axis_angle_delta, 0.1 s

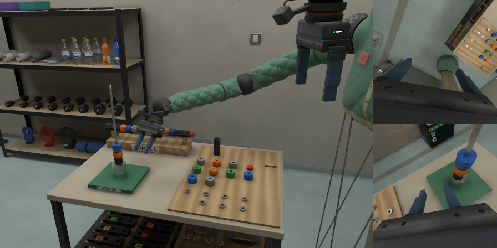R 976 -172 922, 45 54 -71, 77 -64 0, 44. L 574 446 1343, 0 0 -100, 0 -100 0, 110. Base. Camera 861 1014 1503, -6 -93 -37, -100 7 -2

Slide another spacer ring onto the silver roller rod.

right position: -4.2 3.2 -1.9; rotation: 0.80 0.23 0.55 0.4
left position: 0.0 0.0 0.0; rotation: 0.89 -0.45 -0.10 0.1
base: 0.0 0.0 0.0
